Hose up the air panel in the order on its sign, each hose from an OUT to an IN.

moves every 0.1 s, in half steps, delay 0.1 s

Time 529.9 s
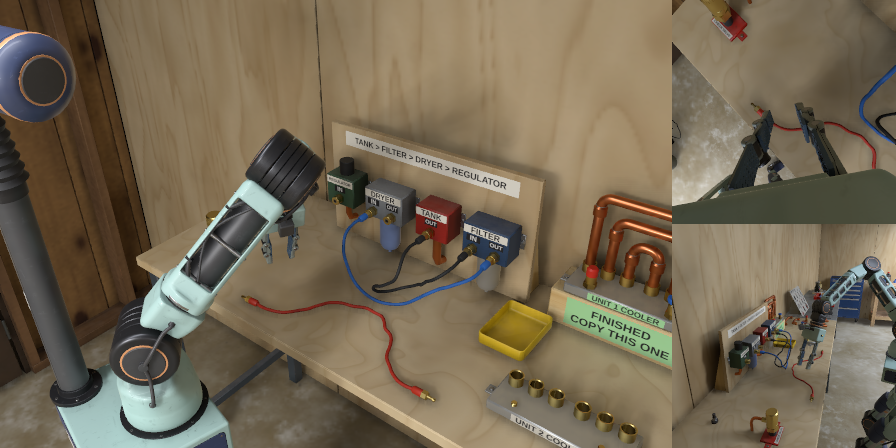C531 R457714563486592536592499538041e477608461

R445564478502442503500
R453568482501444502500
R466562490500456503500
R478548496500470503500
R489536498500486500500
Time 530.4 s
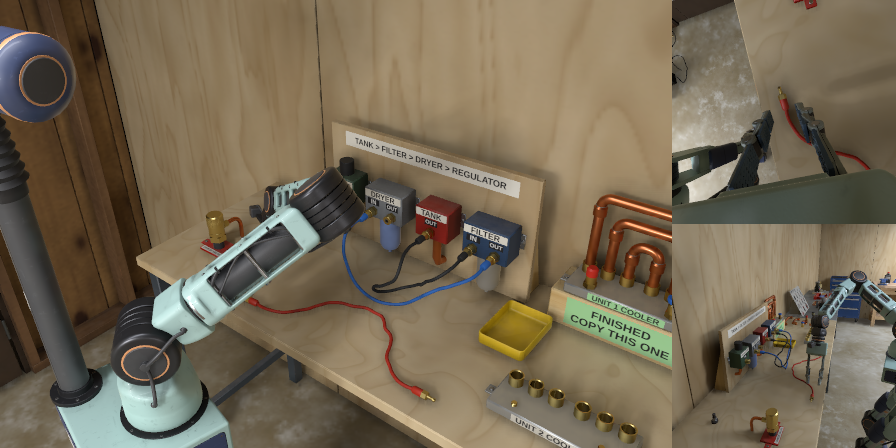C531 R445731558469591526565500576041e491626466

R494524499
R496512501500500500500
R500506500
hold
R500500500
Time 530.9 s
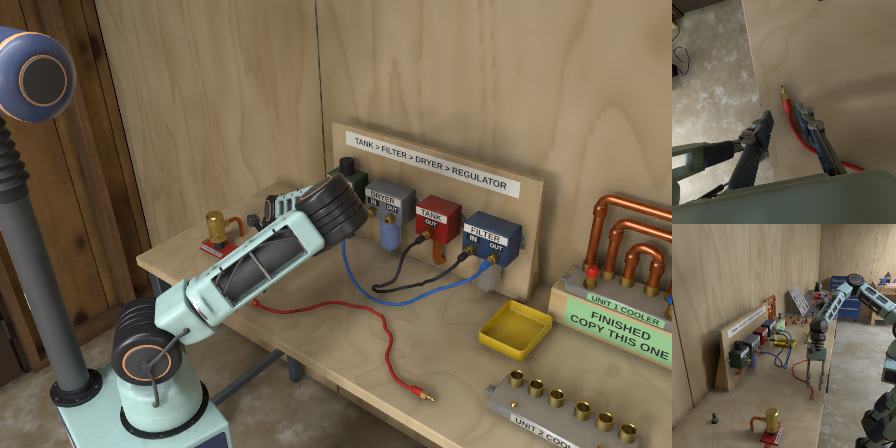C531 R443736558468591525562500579041e493630469

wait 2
R498508504500500500489
R495516511
R492528516503500500500
R488536518504500502500
R489530513
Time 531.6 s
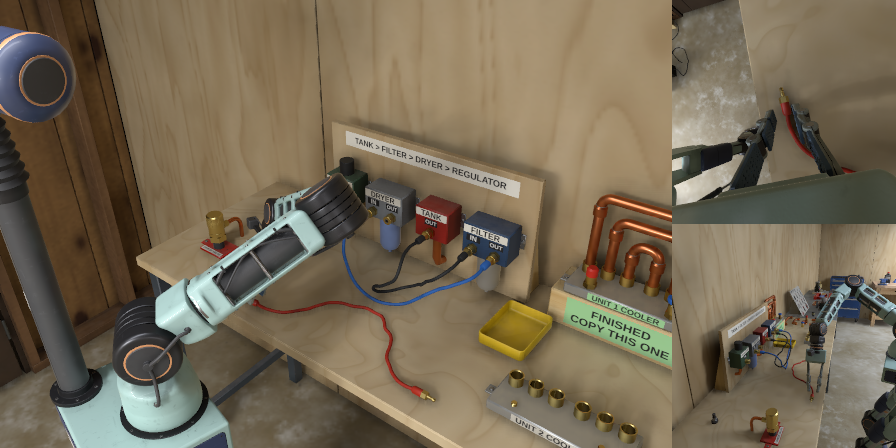C531 R442739560468591525562500579030e493632472

R493520507
R497510502
R498506501
hold
hold
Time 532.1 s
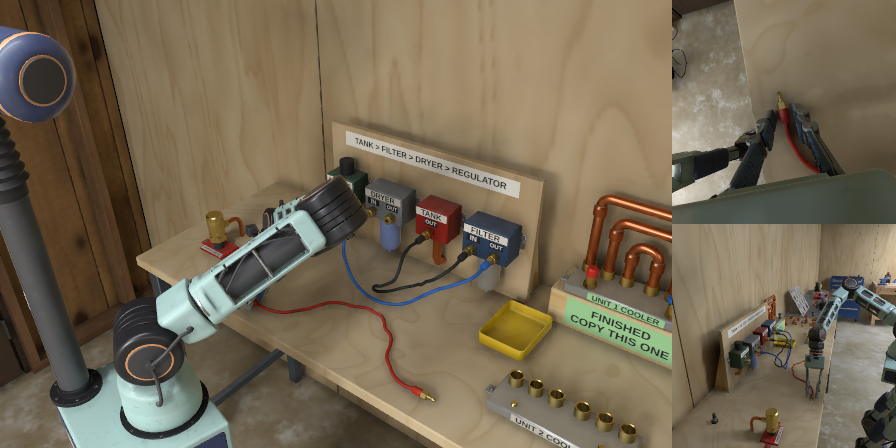C531 R441744563467591526562500579030e493635476

hold
R498502501500500500470
hold
hold
hold
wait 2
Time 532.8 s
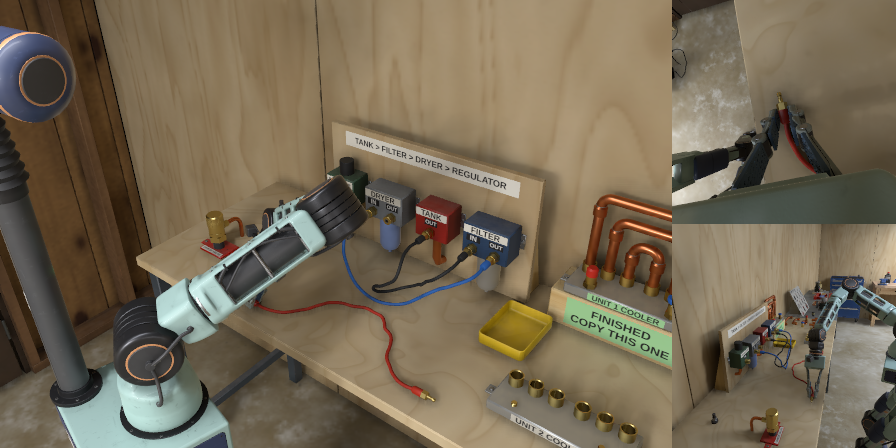C531 R440744563467591526562500579017e493635476

R500494500
R500482500
R500466500500504500500e499486486
R501452502500512500500
R505438506500524500500
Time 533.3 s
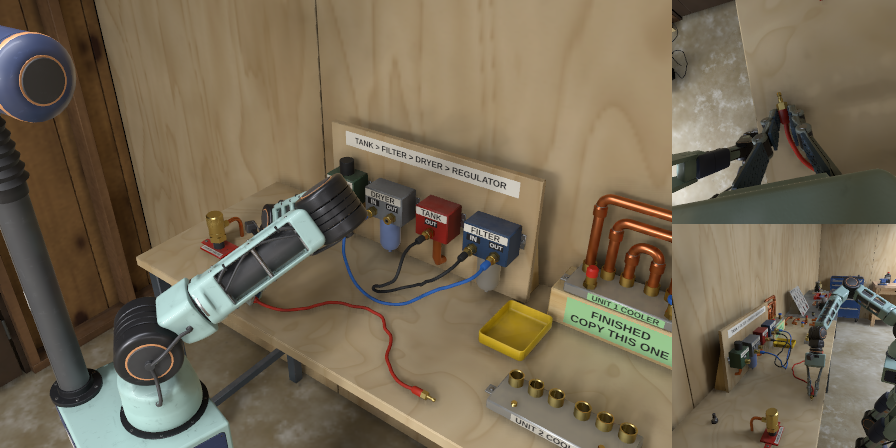C531 R440741563467591527563500578016e493633474

R509424513500540500500
R515420521500550500500
R524422530500554500500
R532432541498554501500
R538444552500552500500
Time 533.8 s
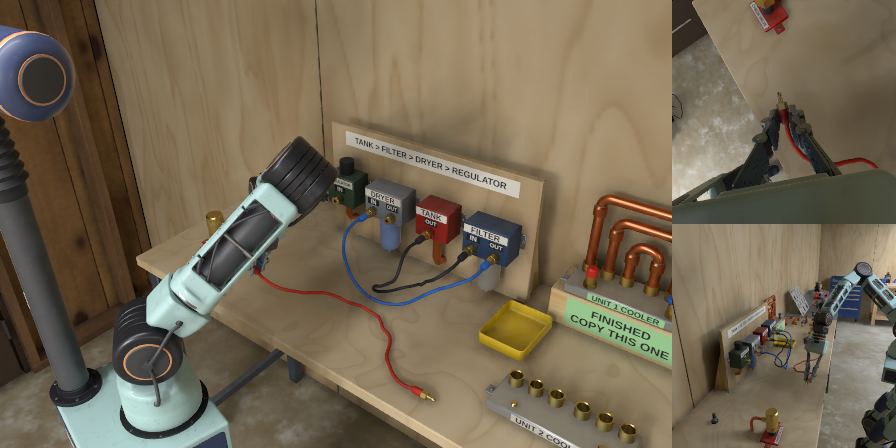C531 R444721567480591537587500549016e480612469

R546454560500554500500e443464527
R550462565502554499500e447476536
R554472567502554499500e451486545
R555480569500554497500e455494554
R555488566500554497500
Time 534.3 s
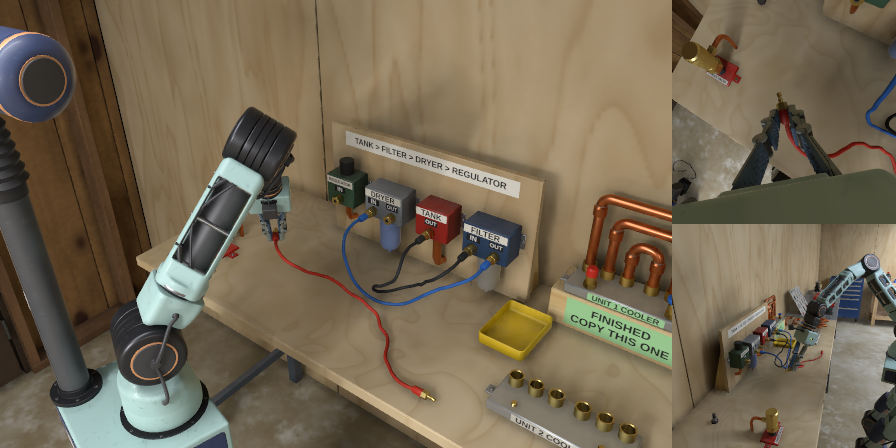C531 R457709583499591542600501500016e465604477

R558494569502556499500
R556500568502554499500
R556506568500554497500
R551508560500548497500
R540510548502538499500
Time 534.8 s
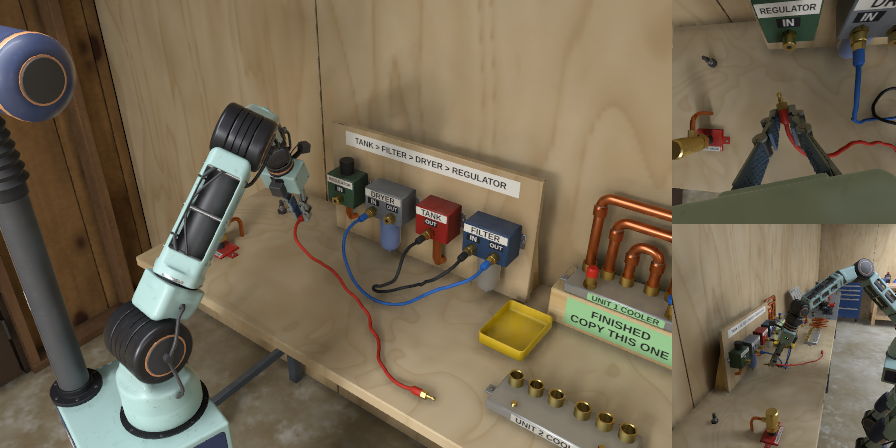C531 R472708602520591536587500451016e457610495

R530508535502524499500
R521508522500510500500
R515504514
R507504507
hold
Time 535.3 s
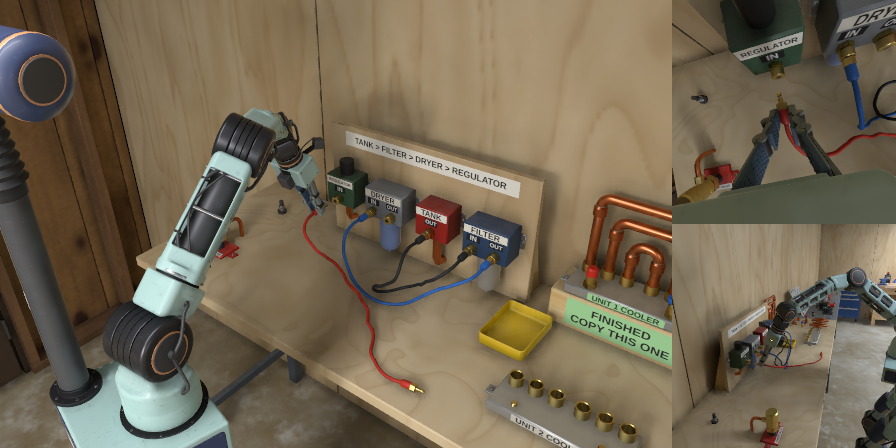C531 R480710610527591531576500435016e455618505

hold
hold
hold
R510498503499502498500
R516496508
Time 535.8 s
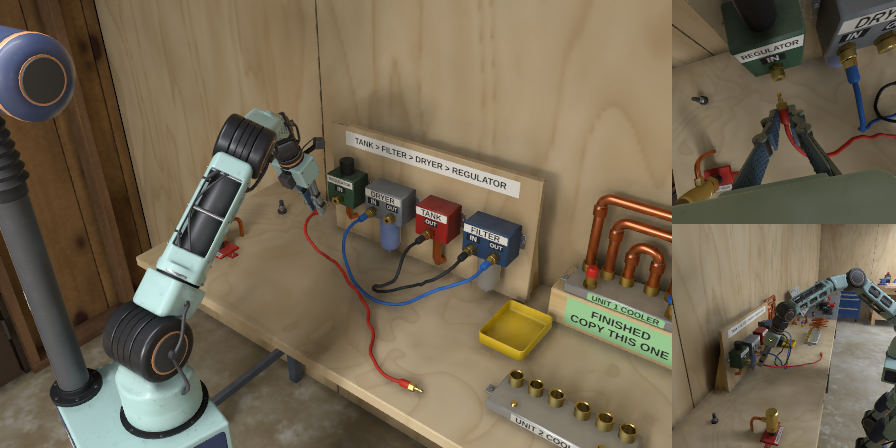C531 R480710611527591532576500435016e456618505

R517496513500502500500
R517496513
R513498511502502499500
R507502510
R506502508
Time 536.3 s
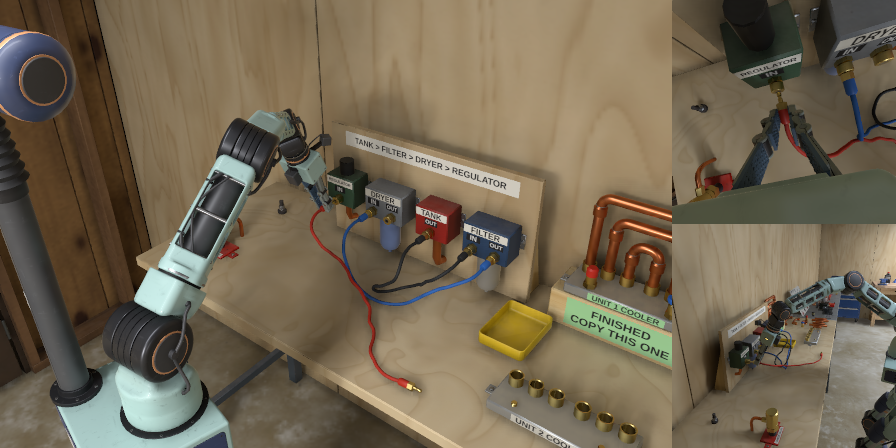C531 R484709614528591531575500434016e456621508

R506502508
R509500509
R507500510
hold
hold
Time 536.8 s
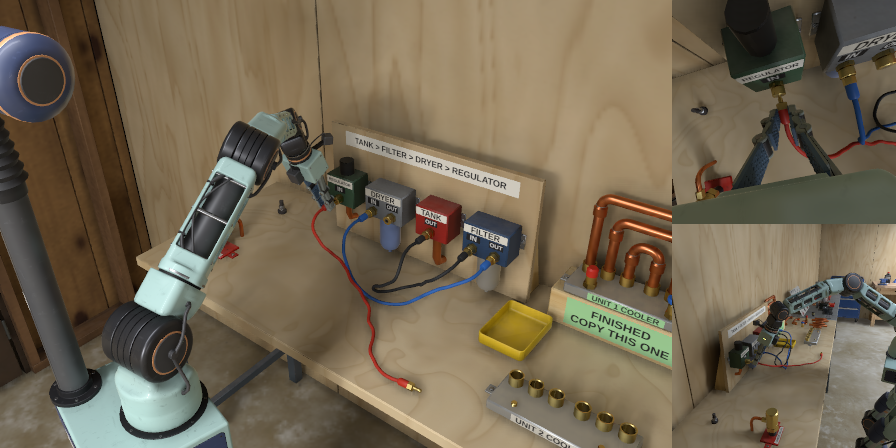C531 R485709615528591531575499433016e456623509

hold
R511500512
R516498518
R518498522
R518498522
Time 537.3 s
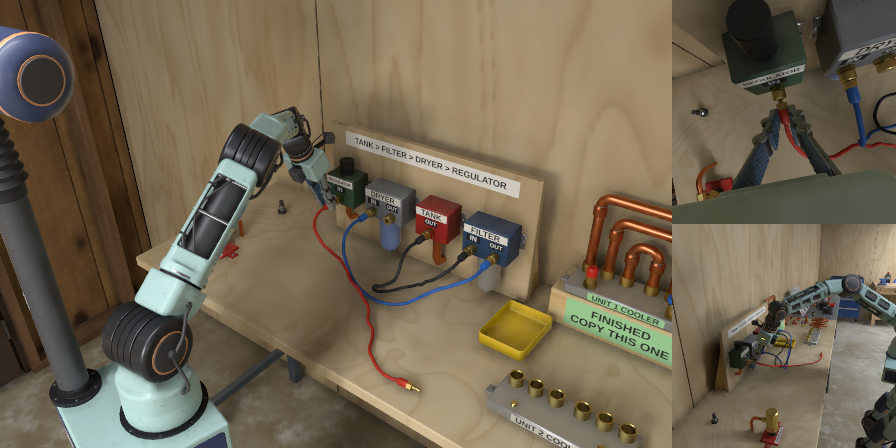C531 R486709616528591530575499433016e457625510

R520498525
R524498527
R526498528
R523498525
R520498525
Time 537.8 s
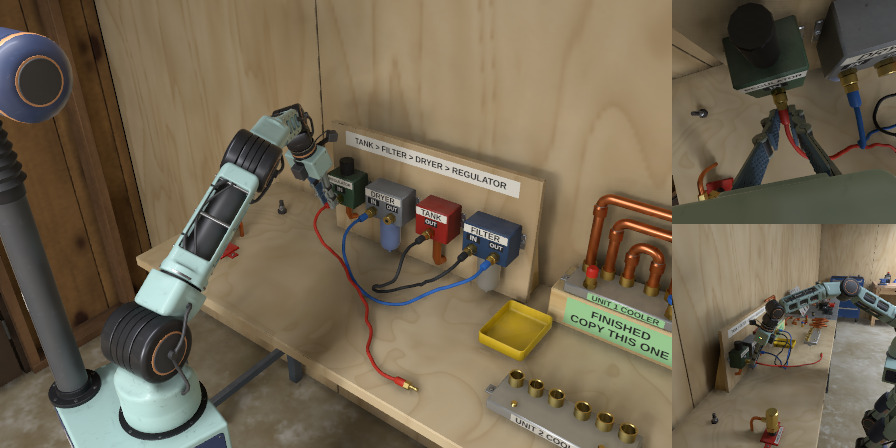C531 R487709617527592528575499433016e457628513

hold
hold
R515498517e509496491
R507500507
R504500502
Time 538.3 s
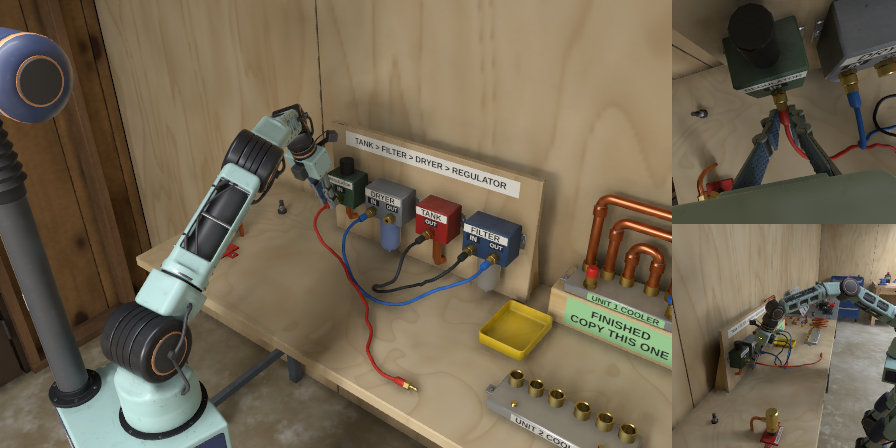C531 R487709617527592529575499433016e458629513

R500500497
R498500497
R496500495
hold
hold
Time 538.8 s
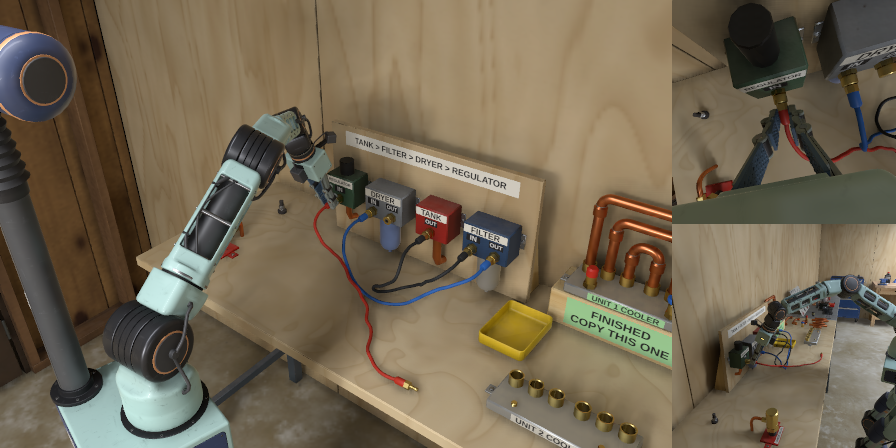C531 R487709617528590532575500434016e458625510

R499498498500500500500
hold
hold
hold
R500498500
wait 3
R499498498500500500525
hold
hold
R500500500
hold
hold
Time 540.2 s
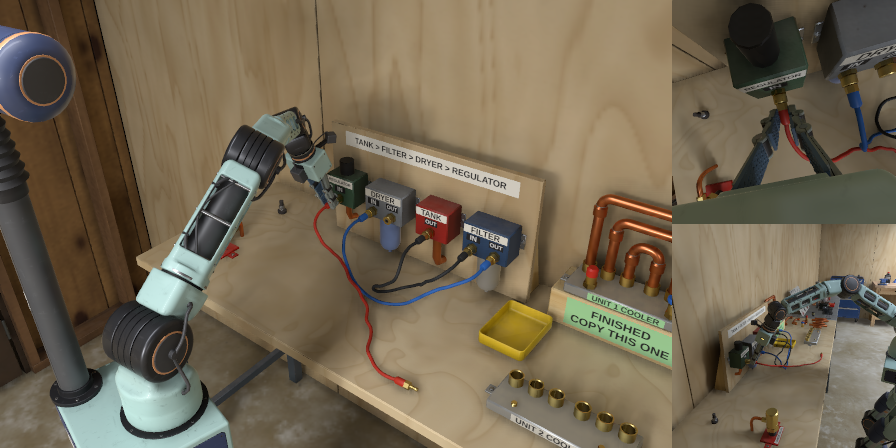C531 R487709617528590532575500434020e458625510

hold
hold
hold
R496492495
R491478487
R488466467498504501500
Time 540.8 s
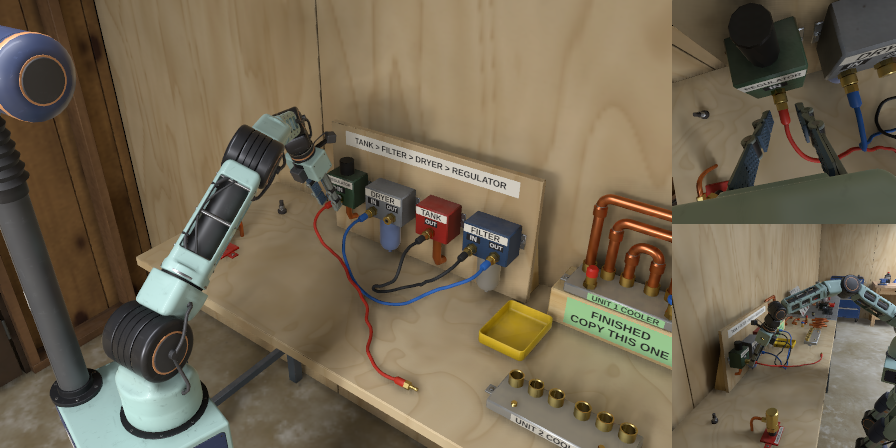C531 R487709617528591532575500434042e458625510

R490460445498510501500
R499466420500520500500
R509476397500532500500
R517488384498538501500
R524500379497540502500
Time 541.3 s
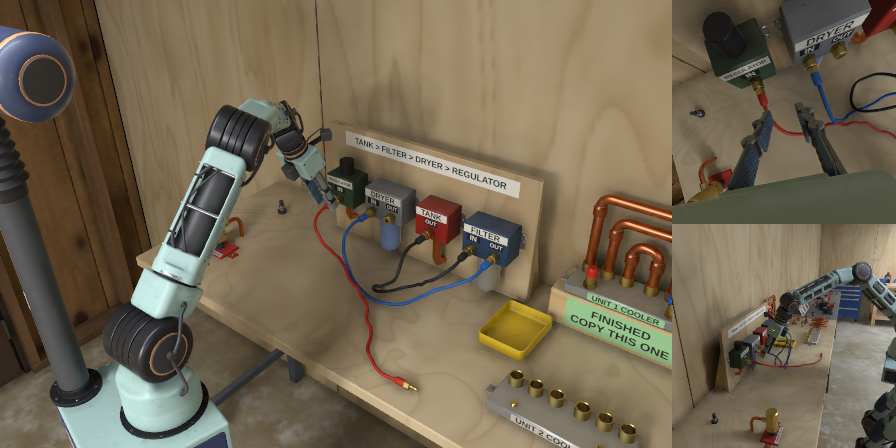C531 R486700600533590528565500424042e454609497

R528508381497540502500e485458445
R532510383498540501500
R533514382498542501500
R533518385498540501500
R537522384497540502500
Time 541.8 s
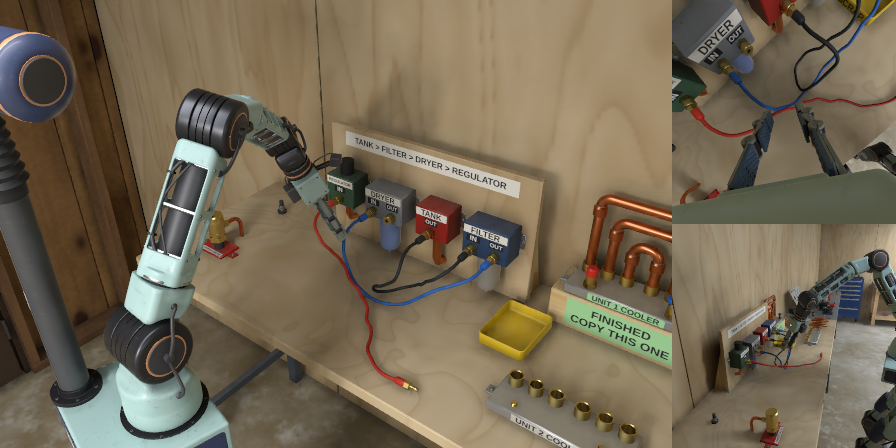C531 R493702567539591514532501405042e448597482

R536522385497540502500
R536526390498540501500
R538530389497540500500
R538532389497540500500
R537534391498540501500e513498483
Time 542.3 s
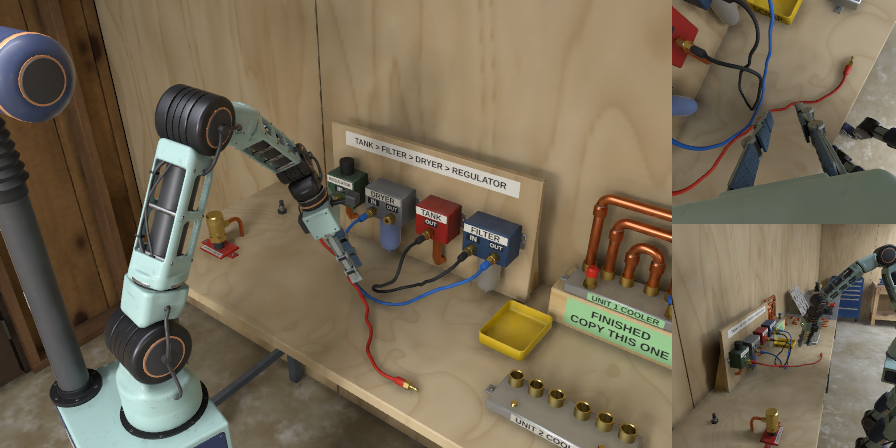C531 R503708536541591498495500400042e444592473

R538538396498540501500e519502486
R540544395500540500500
R539552400500540500500
R538560406498540501500
R534562424498534501500
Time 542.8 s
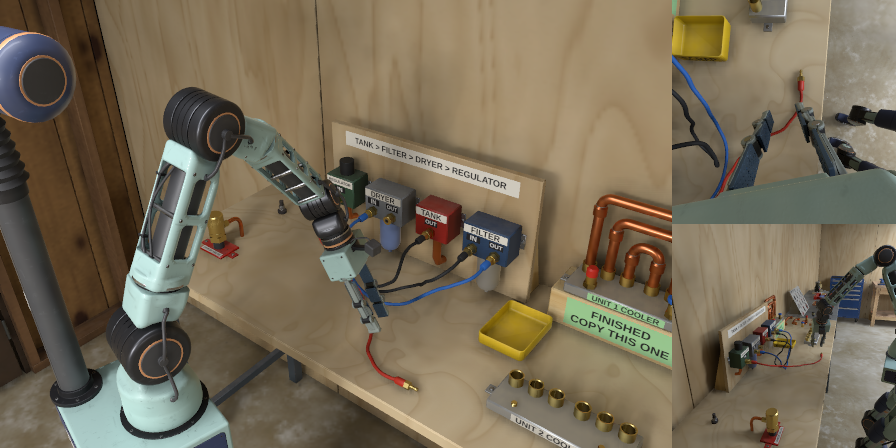C531 R513720507537591483458500409042e449593470

R525558445499526498500
R514544468499516498500
R507530485
R504518495
R502510499
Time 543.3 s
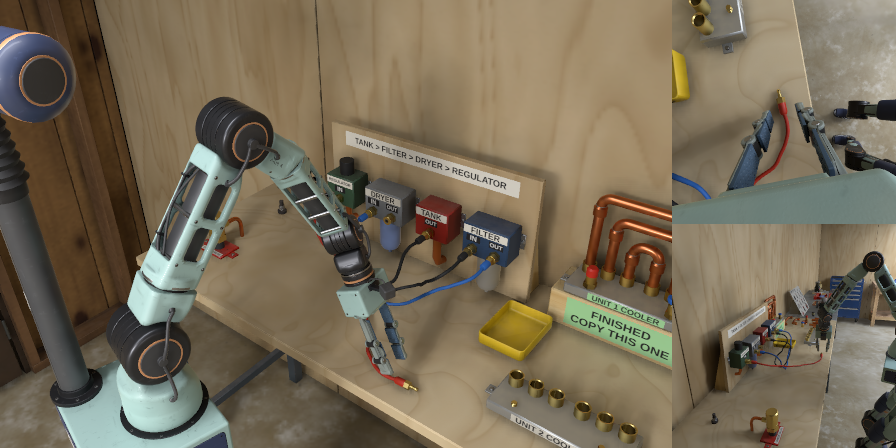C531 R519734494532591475440499420042e458599475

hold
hold
R500500500
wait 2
R503508500500500500489
R507518500
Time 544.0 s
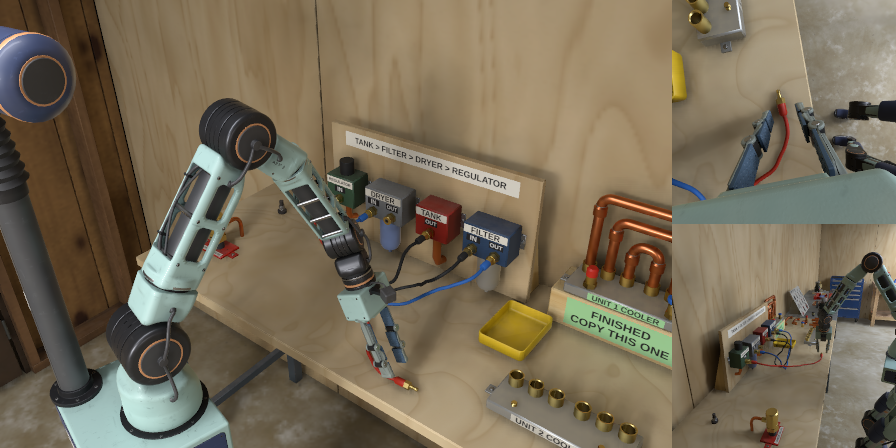C531 R519735493532591475441499420042e459599476

R510532497499502498500
R514540495499502496500
R512532496e521520515
R508520497e516512505
R505510496
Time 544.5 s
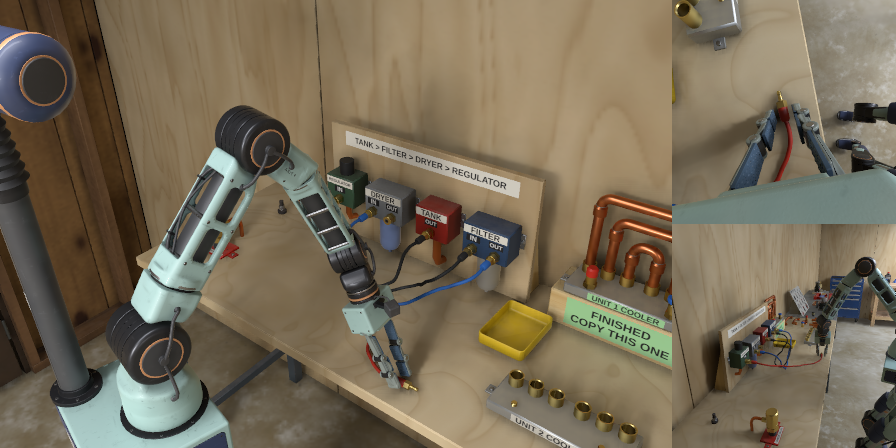C531 R522743492534591474440500420031e463604481

R502506499
hold
hold
hold
R500500500500500500469
hold
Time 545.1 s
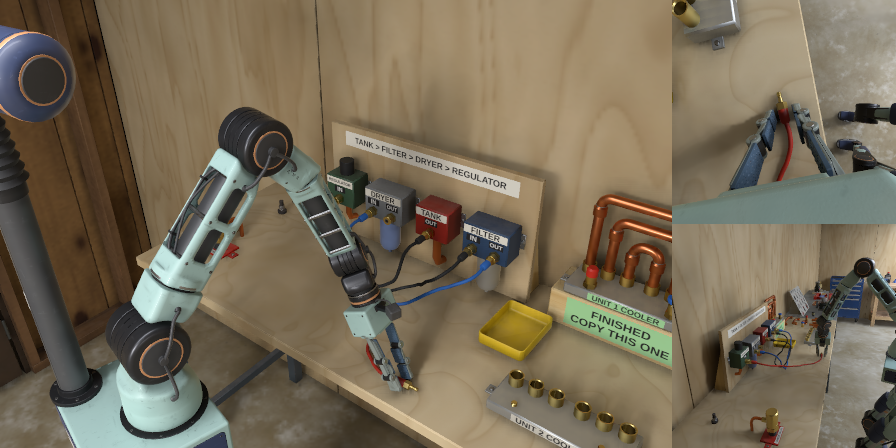C531 R523745492534591475440500420031e464605481

hold
hold
hold
hold
R500494500
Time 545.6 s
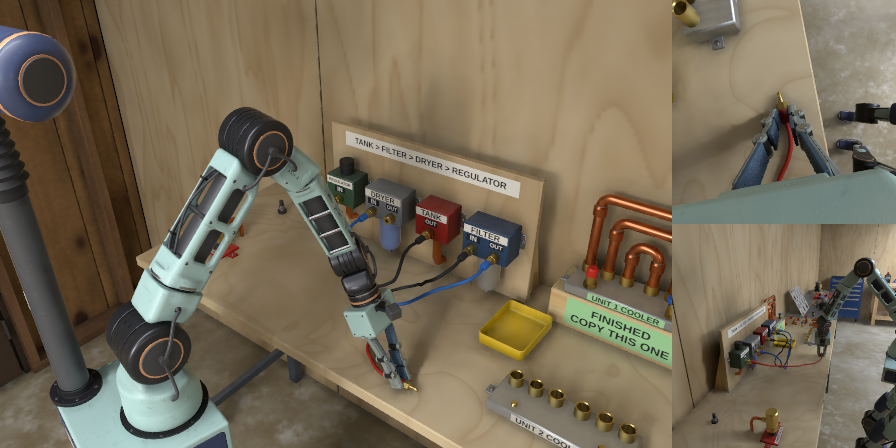C531 R523745492534591475440500420016e464605481

R500482500
R500462503500496500500
R499442506500488500500
R494426519500476500500
R485414541501462502500
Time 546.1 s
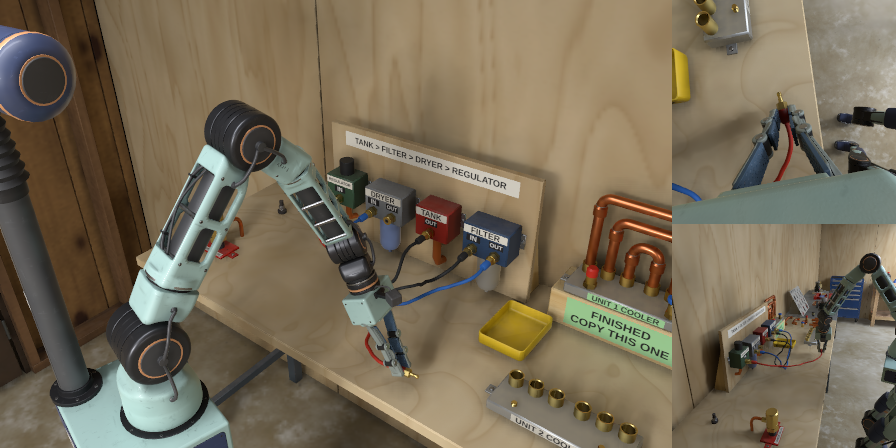C531 R523735493536591477445500416016e460600477

R477410564498454501500
R473426582498452501500
R470442598500450500500
R470454606501450502500
R471464610501450502500
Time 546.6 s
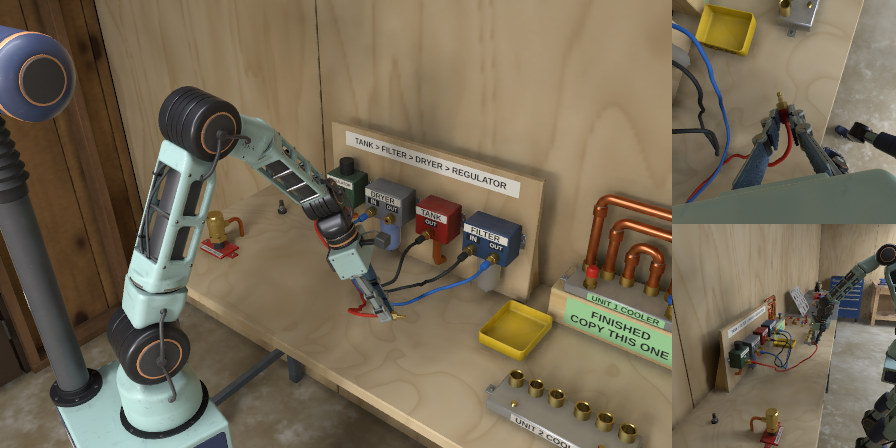C531 R516714514542591494486500401016e447591467

R470472613500450500500
R473480616500450500500e515510511
R476484616503448500500
R483490616503450500500
R486494621503450500500
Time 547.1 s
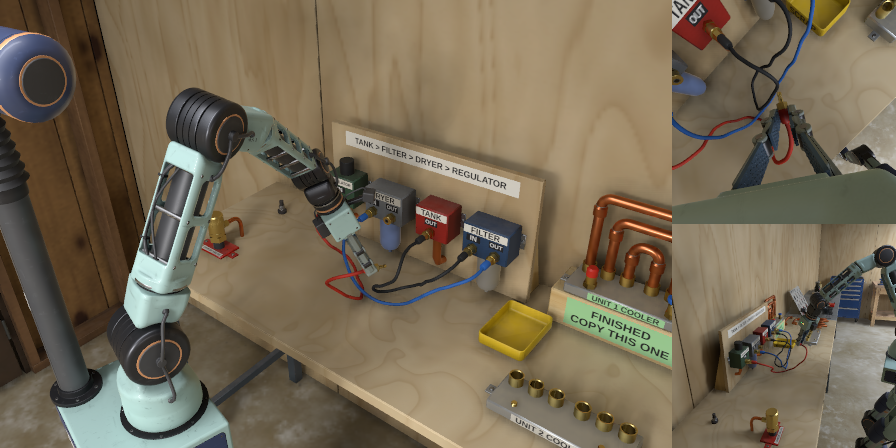C531 R509708545539591514534499406016e449593470

R494500618501450502500
R504502618503450500500
R513506604503456500500
R519510580502464499500
R520508555502476499500
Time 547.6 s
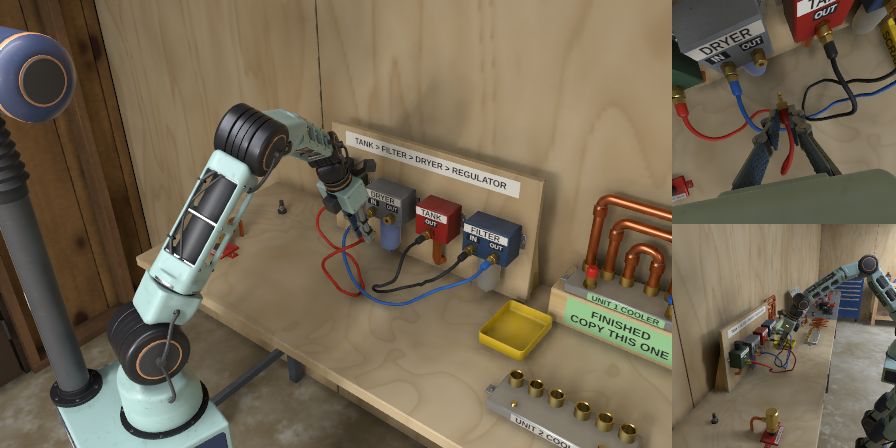C531 R509708576528592528571500429016e463604480

R515506534
R510504520
R507502510502500499500
R504502502
hold
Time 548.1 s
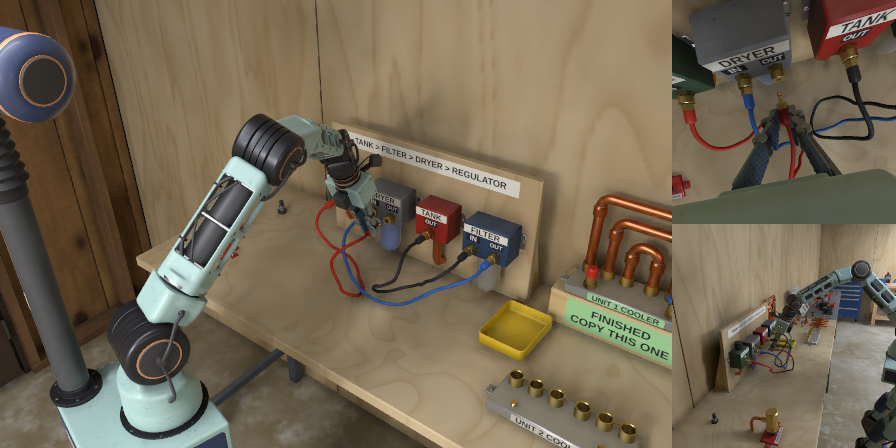C531 R513710583527591531576500435016e469611485

R500500500
hold
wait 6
R508498504503498500500
R514494509503498498500
R515494511e512508499
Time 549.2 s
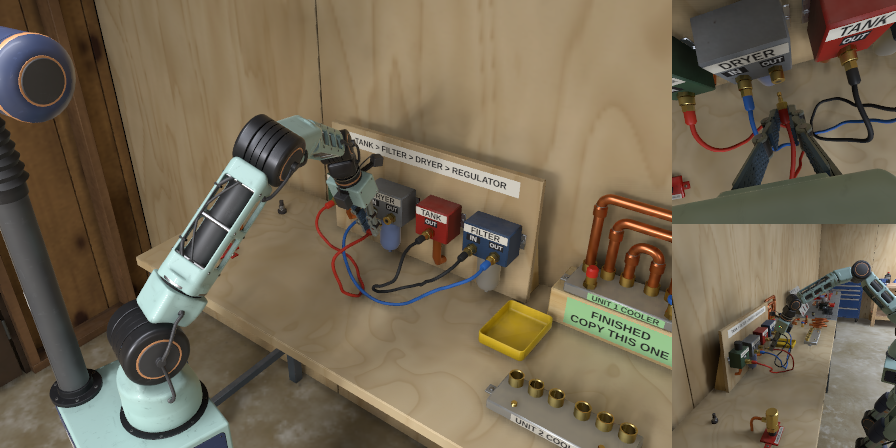C531 R514709583527591532576500435016e469611485

R512498513502500499500
R511502509
R509504509
R506502508
R506502508
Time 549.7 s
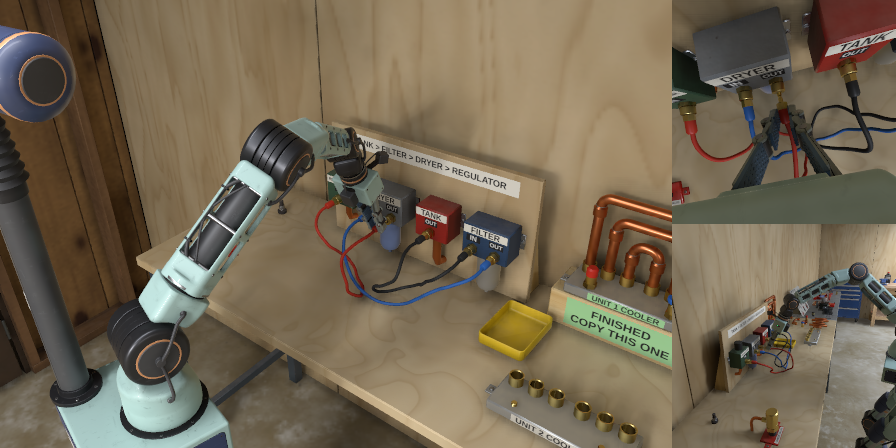C531 R517709586527591532576500436016e471613486

R507500510
R507502510
hold
hold
R509500513
